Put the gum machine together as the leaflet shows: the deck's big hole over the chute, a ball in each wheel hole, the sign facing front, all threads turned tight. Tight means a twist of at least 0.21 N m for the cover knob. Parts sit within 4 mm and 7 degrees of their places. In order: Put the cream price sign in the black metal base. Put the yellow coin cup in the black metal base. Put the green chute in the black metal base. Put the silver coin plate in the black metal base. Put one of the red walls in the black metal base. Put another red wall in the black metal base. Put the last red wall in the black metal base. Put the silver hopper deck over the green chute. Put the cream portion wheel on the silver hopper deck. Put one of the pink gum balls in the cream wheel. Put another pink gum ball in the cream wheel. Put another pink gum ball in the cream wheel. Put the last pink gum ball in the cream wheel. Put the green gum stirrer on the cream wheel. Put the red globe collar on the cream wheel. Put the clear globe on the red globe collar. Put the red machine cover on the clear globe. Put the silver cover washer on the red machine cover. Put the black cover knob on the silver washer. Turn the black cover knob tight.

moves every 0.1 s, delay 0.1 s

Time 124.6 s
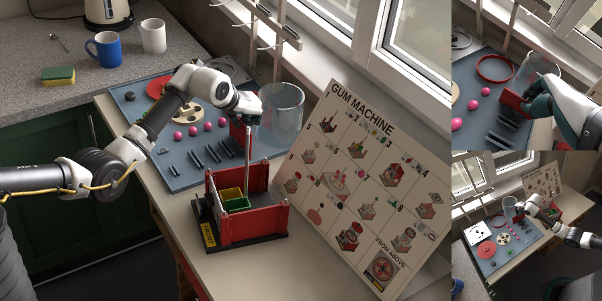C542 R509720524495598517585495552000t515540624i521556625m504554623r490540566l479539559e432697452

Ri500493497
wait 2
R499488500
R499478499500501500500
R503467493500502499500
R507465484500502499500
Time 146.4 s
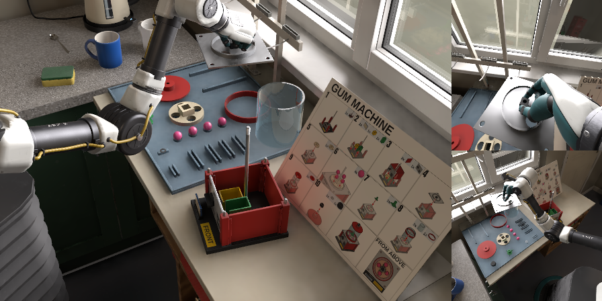C542 R504672538490588547598499522006t516532624i516561625m506545563r490542556l478541551e442688480

B481527433
R499498500 B483523442
B486519453
B490514466
B494508480
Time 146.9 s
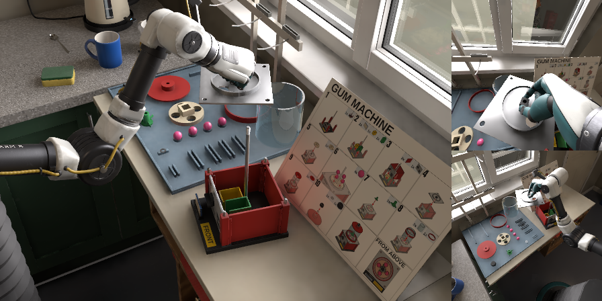C542 R504672502501588548600499500006t516532624i516561625m506545563r490542556l478541551e431688457

hold
hold
hold
hold
hold
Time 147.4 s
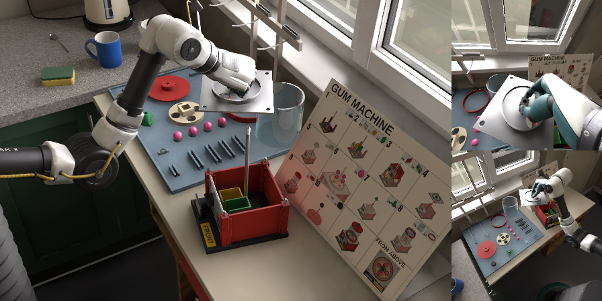C542 R505672499501588548600500498006t516532624i516561625m506545563r490542556l478541551e429688454

hold
hold
hold
hold
hold
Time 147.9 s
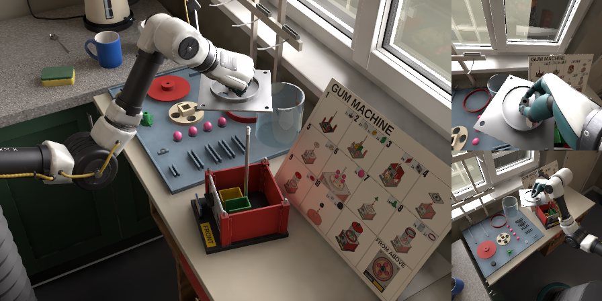C542 R504672499501588548600499498006t516532624i516561625m506545563r490542556l478541551e428688454

hold
R501490498500498500500
R506483496500495500500
R512476491500491499500
R516473487500489499500
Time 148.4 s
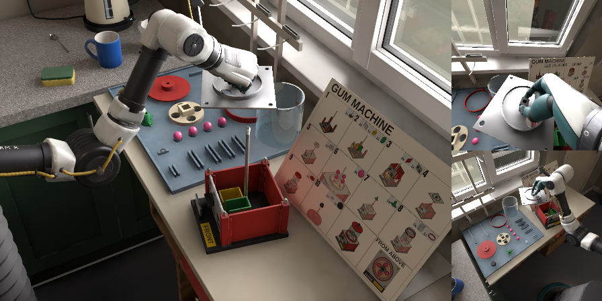C542 R506668498499588547600500503006t516532624i516561625m506545563r490542556l478541551e430686453

R519472484500487500500
R521475484500486500500
R517488488500488500500
R511501494500492500500
R504506499500496500500
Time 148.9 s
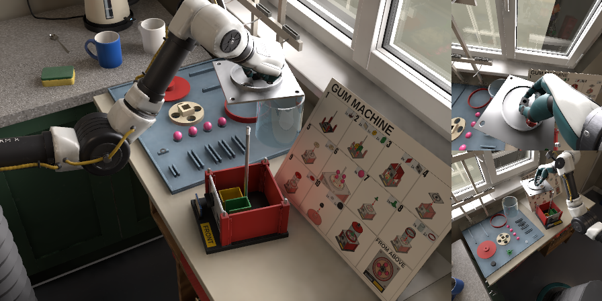C542 R516660491489588546597500524006t516532624i516561625m506545563r490542556l478541551e438670446

R501501500
R499498500
hold
hold
hold
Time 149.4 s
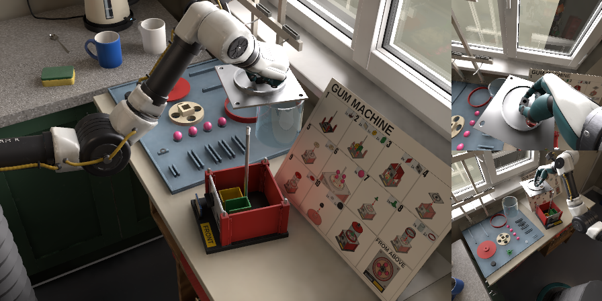C542 R517662491488588546597500526006t516532624i516561625m506545563r490542556l478541551e439670445

hold
hold
hold
hold
R497497500
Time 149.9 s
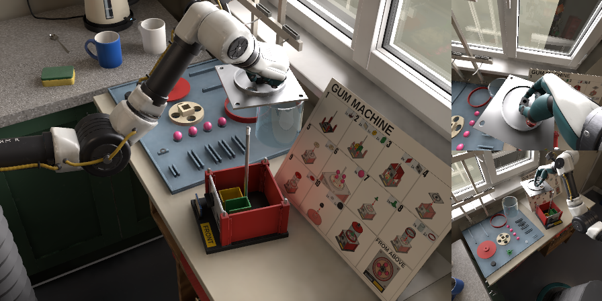C542 R517662491488588546597500526006t516532624i516561625m506545563r490542556l478541551e439670445

hold
R497497500
R497497500
hold
hold
R495499489t503524491i504475489r500501500
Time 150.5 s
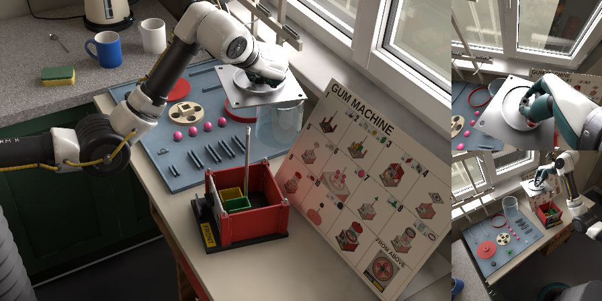C542 R517662491488588546597500526006t516532624i516561625m506545563r490542556l478541551e439670445

R493500477
R491502466500500499500
R490502462500499499500
R490503460t508524491i499475488
R490503461
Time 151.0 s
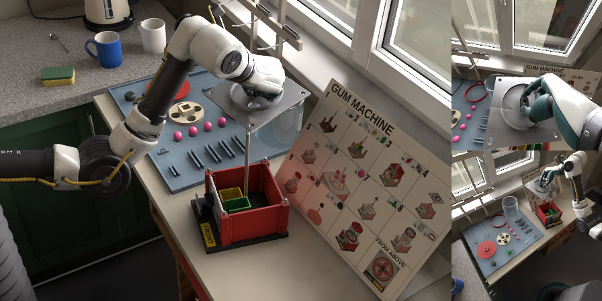C542 R514664480489588545597499526004t512533624i522560626m506545563r490543556l478541551e440677435

R491502466t511524491
R492501472i505477490
R493502480t502526490
R495505487
R497504494
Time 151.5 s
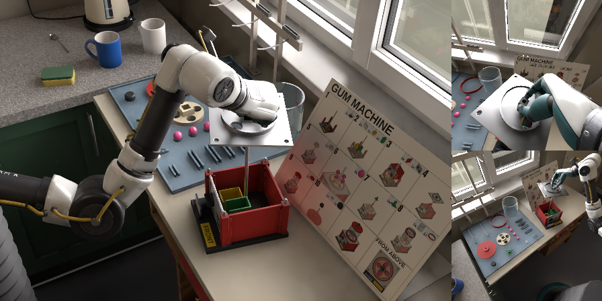C542 R511666464488588545596499526006t520532625i516560625m506545562r490543556l478541551e441682415

R498501498
R498501500t500525490
R498503500
R498503499
hold
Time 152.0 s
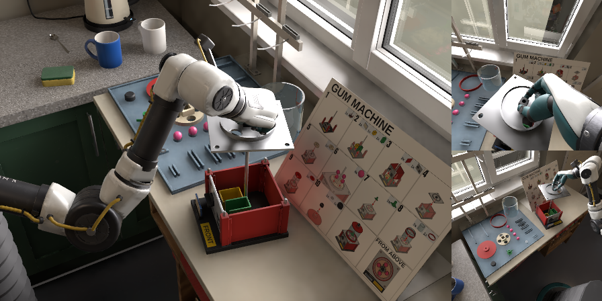C542 R511669462488588546596499527006t519532624i516560625m506545563r490543556l478541551e440684412

hold
Rt498524491i504476490
hold
hold
R499500500
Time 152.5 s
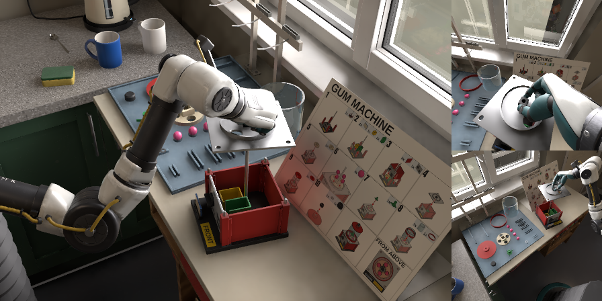C542 R510669462489588546596499527006t519532624i518561625m506545563r490543556l478541551e440684411

R499498500
R498494500
R498494498t506524491i502475489
R500496499
R501497501
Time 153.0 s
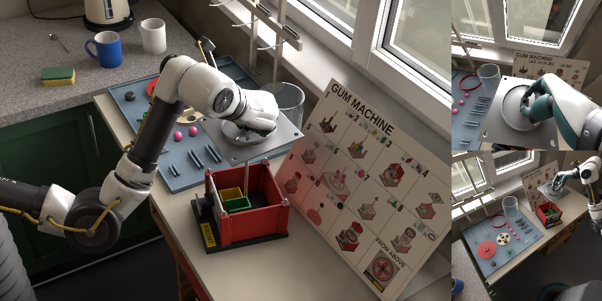C542 R511669462488588545596499527005t513532624i517561625m506545563r490543556l478541551e440684411

R499497503
R497496503
R496496502
R495497501
R495498499
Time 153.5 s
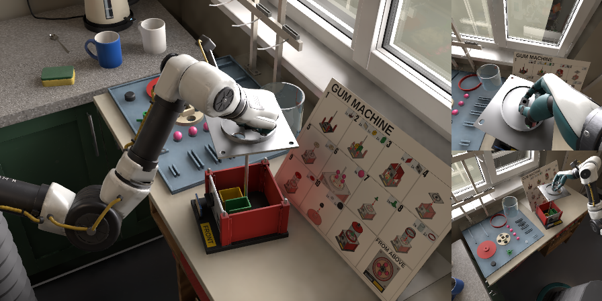C542 R511669462488588545596499527006t516532624i515561625m506545562r490543556l478541551e440684412

R496497497
R498497496
R500497497
R499498500
R498498502
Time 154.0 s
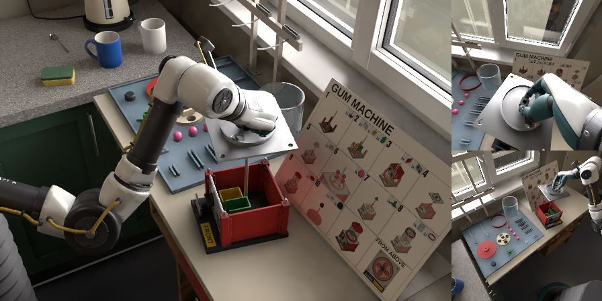C542 R511670461488588545596499527006t516532624i515561625m506545562r490543556l478541551e440684410

hold
hold
hold
hold
R498504500
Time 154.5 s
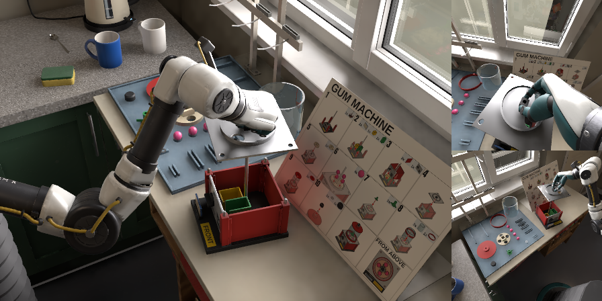C542 R511670462488588545596499527006t516532624i515561625m506545562r490543556l478541551e440685411

R498511500
R499520500
R499525500500499499500
R499533500
R499537500500499500500
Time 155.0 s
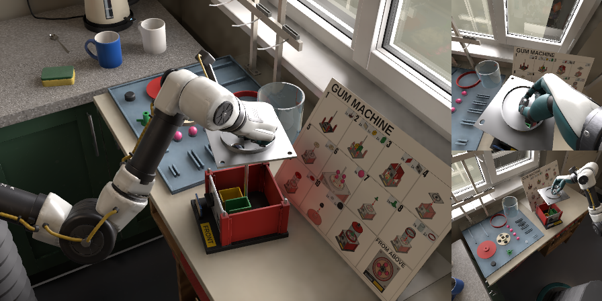C542 R511678462488588545596499527006t516532624i515561625m506545562r490543556l478541551e437689407

R498540500
R498539501500499500500
R499536500
R499531500500499500500t502525490i505476489
R499522500
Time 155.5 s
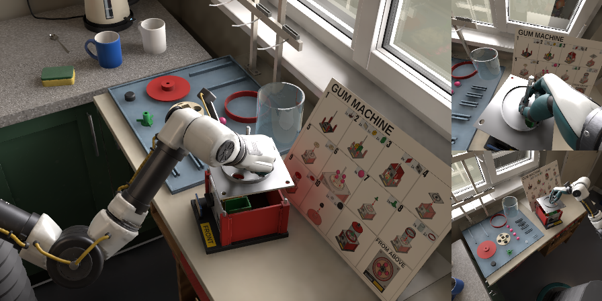C542 R511699462487588545596499529006t516532624i515561625m506545562r490543556l478541551e432697400

R499515501
R499508500
R499503500
hold
hold
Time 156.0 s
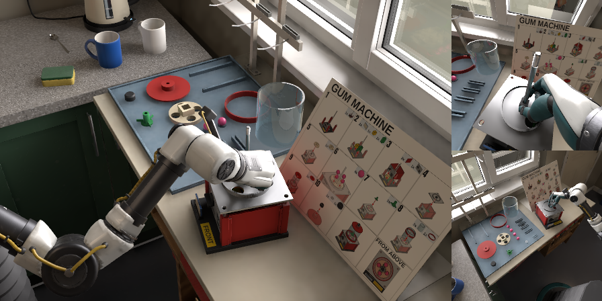C542 R511707462487588545596499529006t516531625i515560625m506545562r490543556l478541551e429700399

hold
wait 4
R498497500500499500500
R498498500500498500500
hold
R498499500
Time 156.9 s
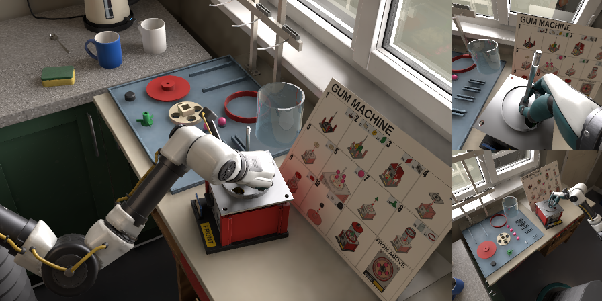C542 R511708462486588545595500531006t516532624i516560625m506545562r490543556l478541551e429700399

R498500500
R498500500
R498500500
hold
hold
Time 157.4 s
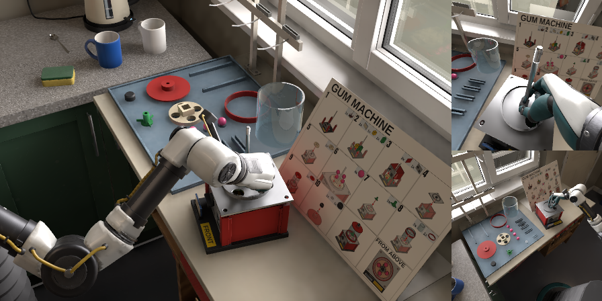C542 R511709462486588545595500531006t516532624i516560625m506545562r490543556l478541551e429700398

R499497500
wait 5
R499497500
hold
hold
R499499500
R499502500
R499504500
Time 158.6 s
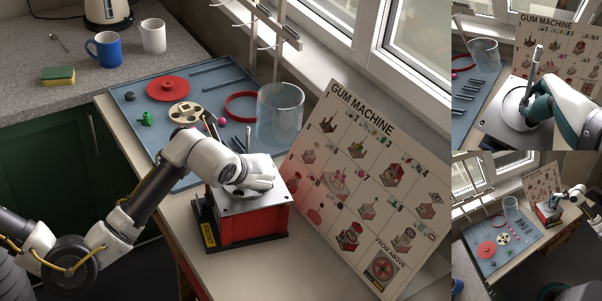C542 R511709462486588545595500531006t516531624i516560625m506545562r490543556l478541551e429700399

R499503500
R499501500
hold
hold
R499498500t501520493i503482493
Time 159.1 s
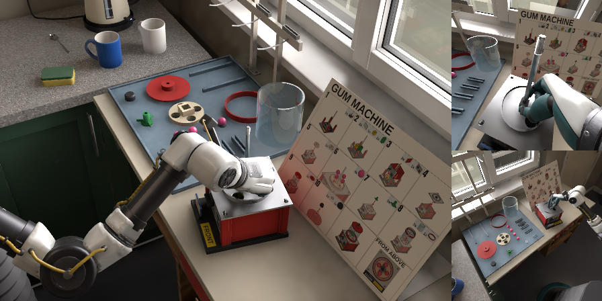C542 R511711462486588545595500531007t516530625i516561625m506545562r490543556l478541551e428701398

Rt500507498i501494498
Rt500499500i500501500
Rt500497500i500503500
Rt500495500i500505500
Rt500484499i500518500m500499505r500499502l500499501
Rt500484499i500516500r500498506l501498505
Rt500489500m500498508r500499504l500499504
Rt499497500m500500506r500499503l500499503
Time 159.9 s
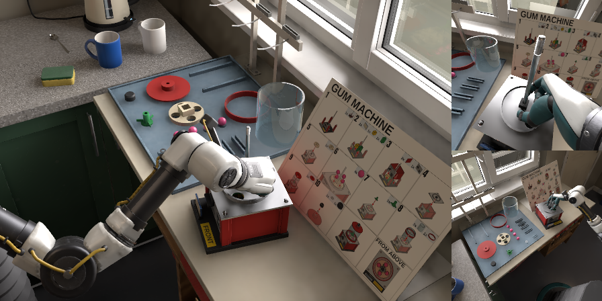C542 R511711462486588545595499531028t516517624i515576625m506544566r490542558l478540553e428701398

Ri499501500m500500506r500500502l500500502
hold
Rr500500502l501500502
R498496500r500500502
R499488496r500500502l500500502
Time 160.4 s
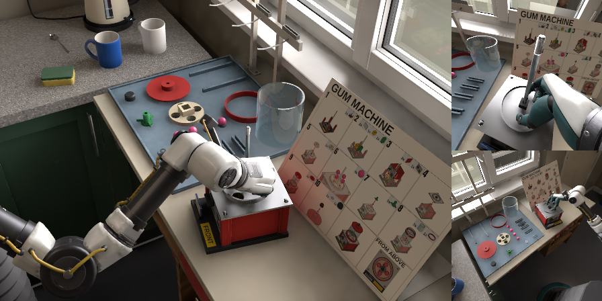C542 R511711462486588545595500531033t515514624i515580625m506543574r490541563l478540557e428701398

R501477492r500500502l500500502
R502465488
R503456487
R503446491r500499501
R502442500
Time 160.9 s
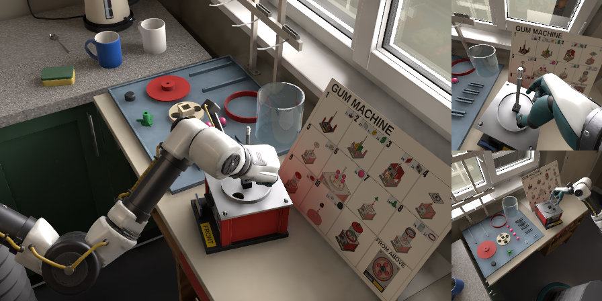C542 R513697457486588545595499531032t515514624i515580625m506543574r490541565l478539559e432695396

R497445519
R491455538500499500500
R484471553500497500500
R481485559500496500500
R478496561500496500500
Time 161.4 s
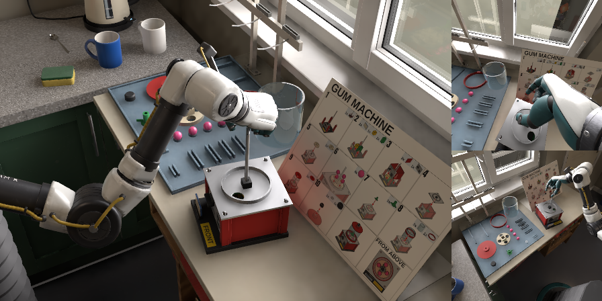C542 R510676473485588545594500533032t515514624i515580625m506543574r490540566l478539559e438688417

R477501559500496499500
R476507558500496499500
R475511559500496500500
R474514559500496500500
R474515557500495500500
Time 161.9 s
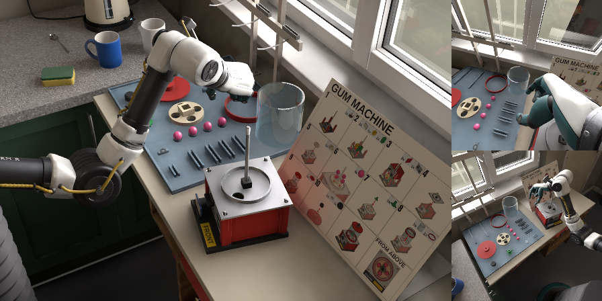C542 R498679503482588543592500540032t515514624i515580625m506543574r490540566l478539559e432691444

R474518556500495500500
R473521555501496500500
R473524554501497500500
R473526552500498499500
R473529550
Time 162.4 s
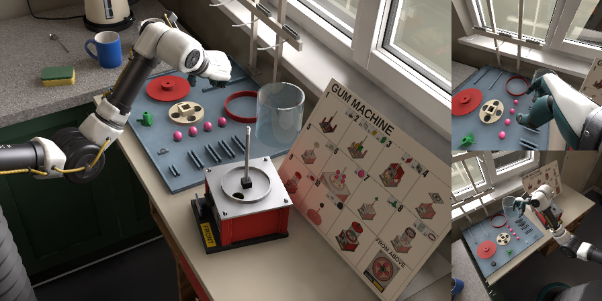C542 R486690531478588542589500546032t515514624i515579625m506543574r490540566l478539559e419693463

R473533548
R475538544
R477541540
R481544532
R486543523
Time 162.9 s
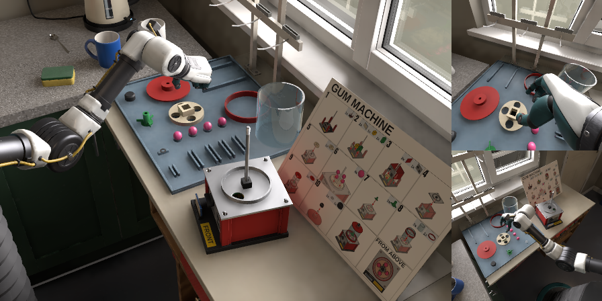C542 R474710554479588542588499547032t515514624i515579625m506543574r490540566l478539559e405696475

R492536512
R496528504
R498516500
R499506500
R499500500
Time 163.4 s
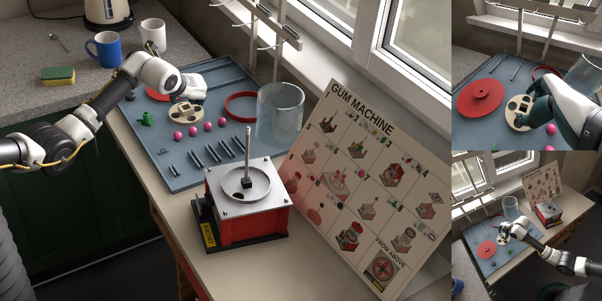C542 R471725558479588542588499547032t515514624i515579625m506543574r490540566l478539559e400700475

hold
hold
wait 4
R498508499500500501500
R498517499
R498521499
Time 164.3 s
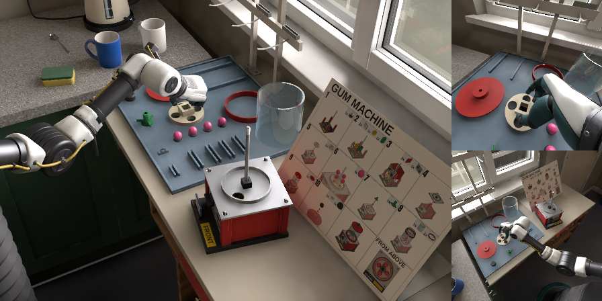C542 R471727558478588542589500547032t515514624i515579625m506543574r490540566l478539559e400700475

R499515500
R498509500
hold
hold
hold
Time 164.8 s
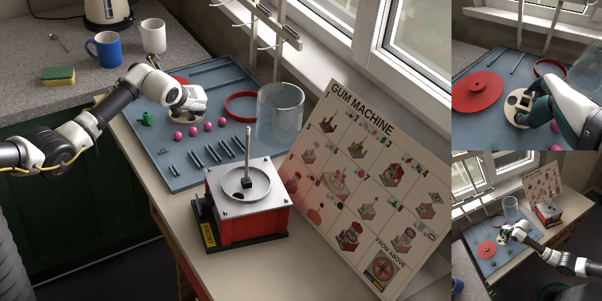C542 R471733558478588542589500547032t515514624i515579625m506543574r490540566l478539559e400702474

Rt500505500i500495500
hold
Rt500505500i500495500
Rt500504500i500495500
Rt500504500
R499498499i500496500
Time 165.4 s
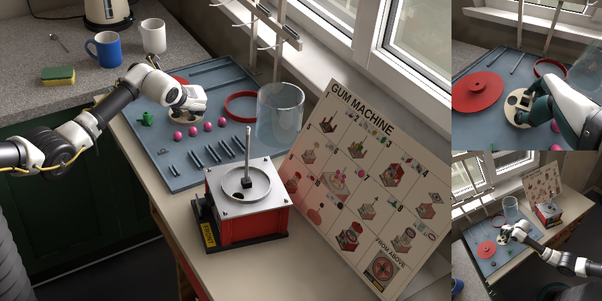C542 R471733558478588542589500547023t515520624i515573625m506543574r490540566l478539559e400702474

Rt500504500i500496500
Rt500504500i500496500
Rt500499500i501500500
Rt500506499i501493499r500500499l501500499
Rt501513497i502486497m500500497r500500497l501500497
Rt501519495i502482495
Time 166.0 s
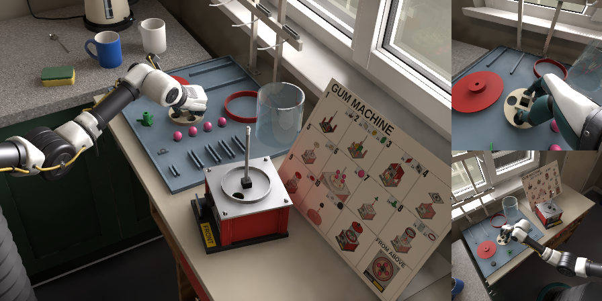C542 R471733558478588542589500547019t515523624i515570625m506543574r490540566l479539559e400702474

Rm500500497r500500497
Rt502519495i502482495m500500497r500500497l501500498
Rm500500497l501500498
Rm500500497r500500497l500500498
Rm500500497r500500497l500500498
hold
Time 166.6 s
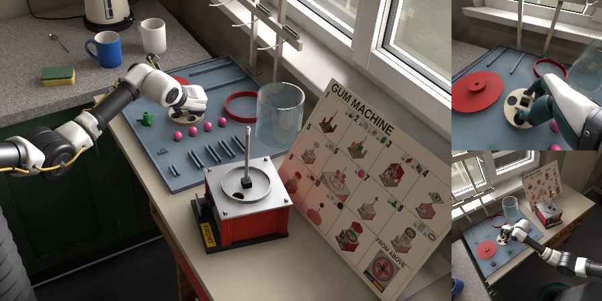C542 R471733558478588542589500547017t515524624i515569625m506543568r490540561l479540555e400702474

R498494499m500500497r500501498l500501498
R499486496
R502477489
R507472480500501500500m500501498r500501498l500501499
R513468471500502500500
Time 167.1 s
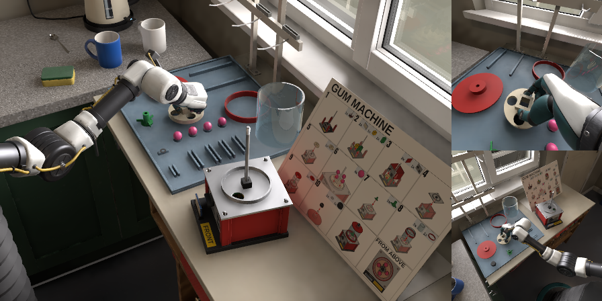C542 R472729556478588542589500546017t515524624i515569625m506543564r490541558l479541552e400702473

R518464464500502500500
R523462460500503500500m500501499r499502499l500501499
R525462458500503500500
R526461458499503500500
R526460457499503500500
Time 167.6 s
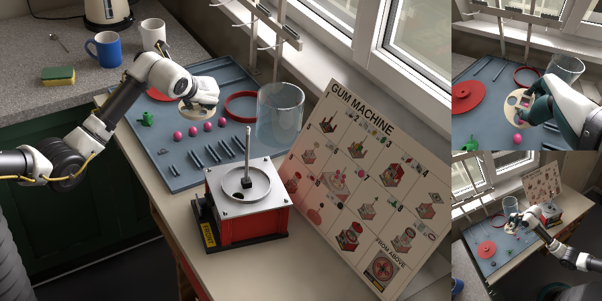C542 R482713538480588543591500542018t515524624i515569625m506545562r490542556l478542551e408703466

R525462458500503500500
R526462458500503500500
R526463457500503500500
R526461457500503500500
R525463457500503500500
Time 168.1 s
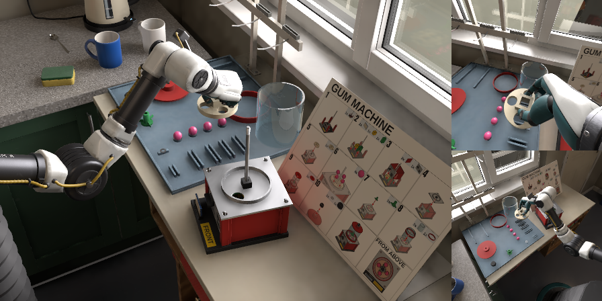C542 R496694516483588544593500537018t515524624i515569625m506545562r490543556l478542551e423697454

R525463457500503500500
R525464456500503500500
R525463456500503500500
R524463456500503500500
R524463455500503500500
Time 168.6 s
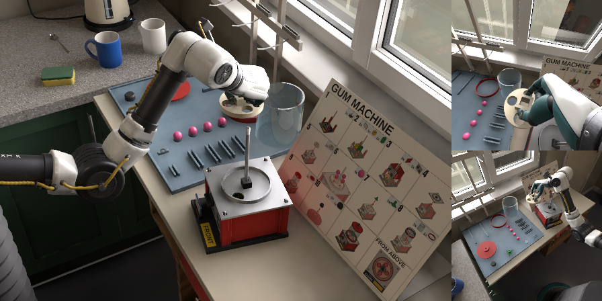C542 R510677494485588545595500532018t515524624i515569625m506545562r490543556l478542551e435685442

R521467456499503500500
R518470460500503499500
R512477466500502499500
R506486472500502500500
R501493482
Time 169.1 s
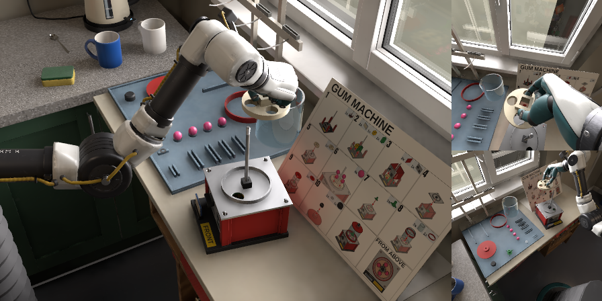C542 R521662473487588546596500528018t515524624i515569625m506545562r490543556l478542551e442670432

R499496491
R499497497
hold
hold
hold
hold
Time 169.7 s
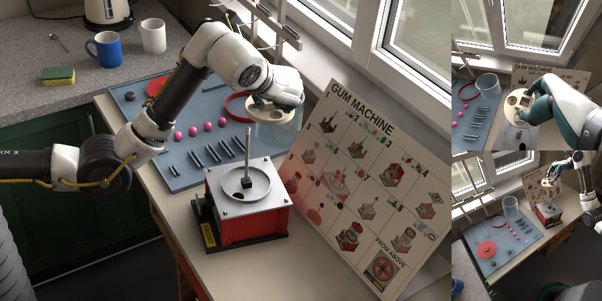C542 R522660468487588546596500527018t515524624i515569625m506545562r490543556l478542551e443669429

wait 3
R491501496500500499500
R483504491
R477506487500500499500
R476506487
R478511490
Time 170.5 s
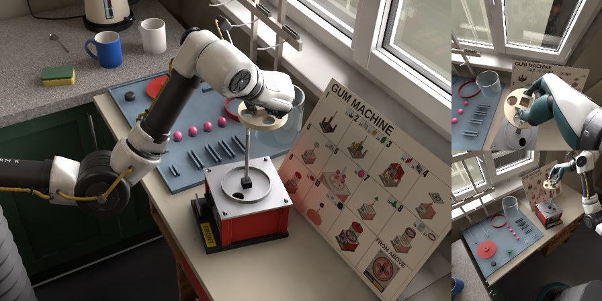C542 R517662465488588546596499526018t515524624i515569625m506545562r490543556l478542551e442676423

R484517493
R491524497
R496529499500499500500
R498536500
R498542500
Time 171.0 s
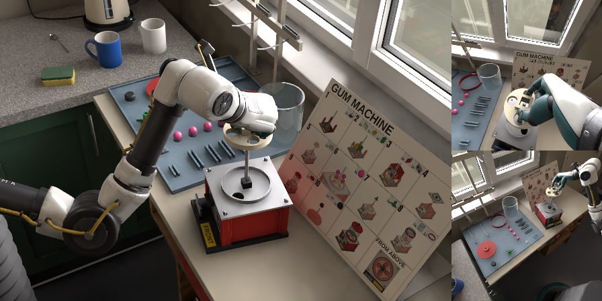C542 R511673462488588546596499527018t515524624i515569625m506545562r490543556l478542551e439686409

R499545500
R499544500
R499539500
R498532500
R498523500
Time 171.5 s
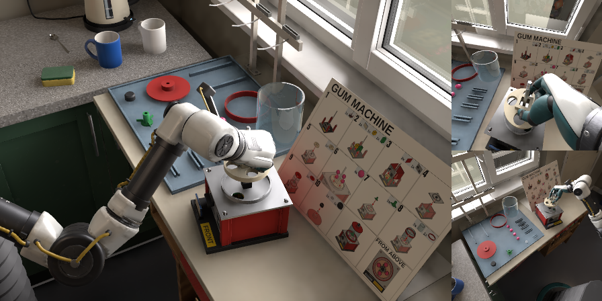C542 R511695462488588546596499527018t515524624i515569625m506545562r490543556l478542551e432696400

R498516500
R499508500
R499504500
R499501500
R498501500
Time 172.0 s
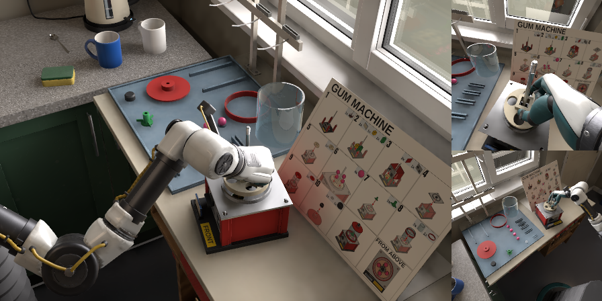C542 R511704462488588546596499527018t515524624i515569625m506545562r490543556l478542551e430699398

R498501500
R498500500
hold
hold
hold
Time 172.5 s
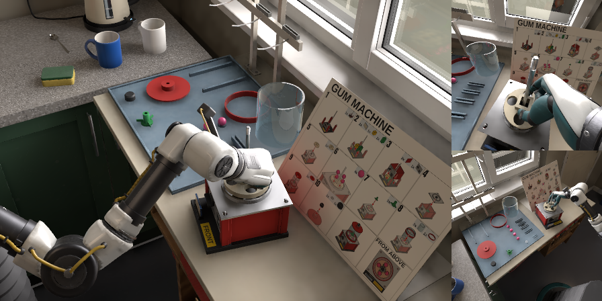C542 R511705462488588546596499527018t515524624i515569625m506545562r490543556l478542551e429700398

R498502501
R499505501
R499507500
R498505500
R498502500
hold
